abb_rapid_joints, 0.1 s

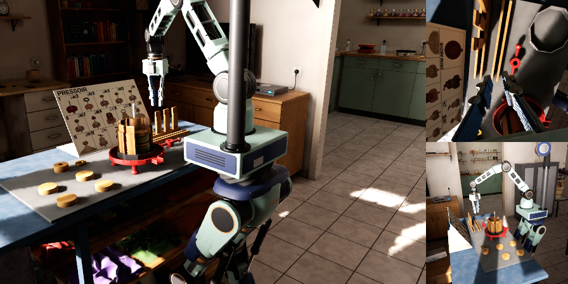R joints 0 33 -19 89 12 60 44, 550 -122 1008, -1 0 -100, -91 -42 1, 22. Torso joints 382. Base. Camera -650 911 1363, 61 -72 -33, -76 -65 1
MoveAbsJ [0.0,33.4,-18.7,89.4,11.8,59.6,43.5], vmax, fine, tool0;
g_MoveTo 21.8;
Set_torso [381.8];
Set_base [0.0,0.0,0.0];

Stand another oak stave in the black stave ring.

MoveAbsJ [2.3,41.2,-21.6,77.7,15.7,63.8,55.0], vmax, fine, tool0;
Set_base [-0.1,0.2,0.0];
